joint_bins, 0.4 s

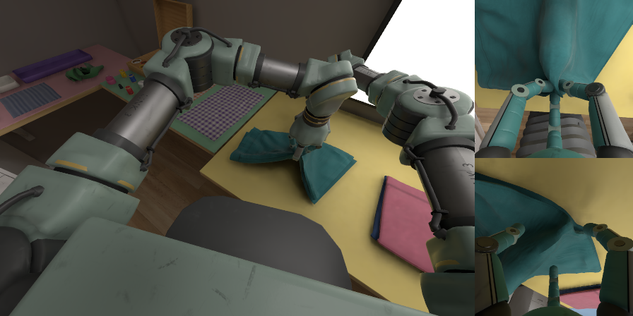R joints 91 11 -107 39 -105 109 -100, 625 -157 67, -19 2 -98, 1 -100 -3, 103, tips 0 -59 147, 51 30 147, -52 29 146. L joints 99 0 -97 92 -116 98 -15, 453 -94 126, 7 -2 -100, 24 -97 4, 5, tips 0 14 143, 7 -3 143, -9 -3 143. Torso joints 318. Base. Camera 98 17 543, 56 14 -81, 24 -97 0

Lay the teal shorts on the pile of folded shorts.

130 137 130 141 133 141 155 186 128 128 128 128 128 128 128 128 128 130 129 129 130 129 129 129 29 128 128 128 128 128 128 128 128 128 128 128 128 128
